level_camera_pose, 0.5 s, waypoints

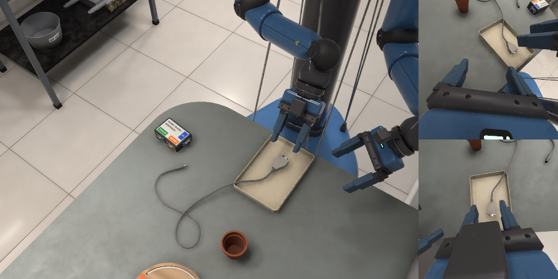R 149 864 585, -37 74 -56, -84 0 55, 50. L 275 862 502, -73 68 -8, -11 0 99, 86. Camera 958, -4 82 57, 100 5 0
R537716396463574444416500555050 L569716375427568492489500599086

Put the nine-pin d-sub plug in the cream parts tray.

R538711398463574444417500555050
